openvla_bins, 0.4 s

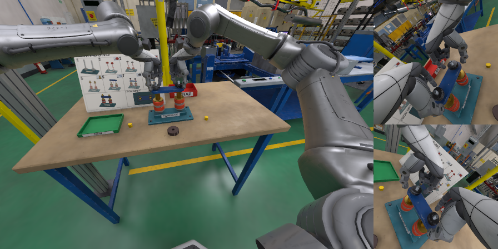R -35 -183 552, 0 78 63, -64 -48 60, 31, tips 13 18 134, 16 84 136, 6 47 80, -11 44 71. L -135 -170 536, 0 78 63, -37 58 -72, 31, tips 13 -18 134, 16 -83 136, 7 -47 80, -11 -43 71. Base. Camera 372, 0 -78 -63

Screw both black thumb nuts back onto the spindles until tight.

128 128 128 128 128 128 54 129 133 128 128 121 128 128 128 128 128 128 128 128 128 127 128 128 128 50 129 123 128 128 134 128 128 128 128 128 128 128 128 128 128
